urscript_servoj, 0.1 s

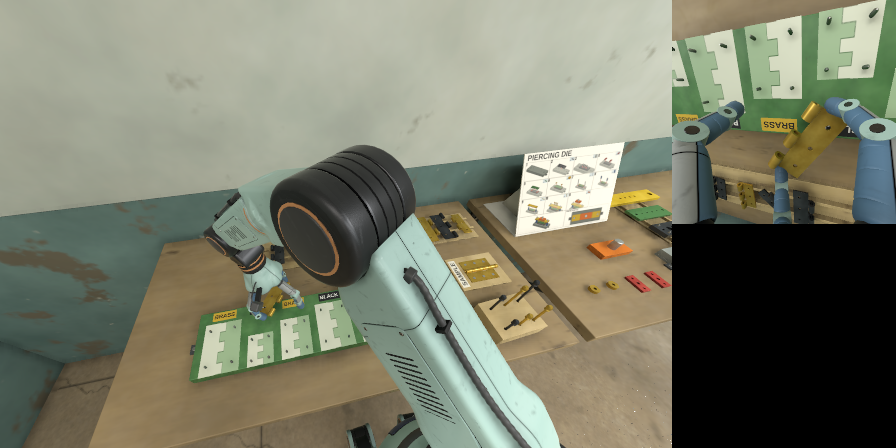R joints -38 36 92 -12 62 -10, 379 276 934, -14 -25 -96, 54 79 -29, 106, tips 0 -58 148, 55 27 147, -56 28 147. Torso joints 285. Base. Head -12 46. Camera 51 194 1538, 68 -14 -72, -20 -98 0
servoj([-0.6692, 0.6243, 1.6123, -0.2099, 1.0870, -0.1774])
rq_move(66)
set_thumb([0.000, -0.058, 0.148])
set_index([0.055, 0.027, 0.147])
set_middle([-0.056, 0.028, 0.147])
set_torso([0.285])
set_base([0.000, 0.000, 0.0000])
set_head([-0.2014, 0.8003])

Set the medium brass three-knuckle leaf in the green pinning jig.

servoj([-0.7418, 0.5239, 1.8306, -0.3459, 0.9661, -0.4005])
rq_move(92)
set_thumb([0.000, -0.059, 0.148])
set_index([0.041, 0.024, 0.147])
set_middle([-0.043, 0.025, 0.148])
set_base([0.000, 0.000, -0.0001])
set_head([-0.2002, 0.7990])
